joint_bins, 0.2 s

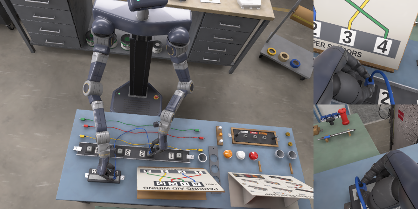R joints 6 59 -45 34 28 -30 71, 791 -77 57, 37 60 -71, 85 -53 0, 2, tips 16 34 124, 16 57 125, 7 45 63, -10 43 56, -22 42 51. L joints 39 33 -62 86 14 -48 77, 631 123 56, 37 -60 -71, -85 -53 0, 2, tips 15 -35 124, 16 -58 126, 7 -46 62, -10 -43 56, -22 -42 51. Torso joints 555. Base. Camera 974 30 1348, -45 8 -89, -5 99 11

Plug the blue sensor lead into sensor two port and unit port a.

127 128 128 125 129 130 127 0 127 106 137 124 150 138 128 128 128 128 128 128 128 128 128 128 128 128 127 128 129 128 0 125 150 138 124 106 138 128 128 128 128 128 128 128 128 128 128 128 128 128
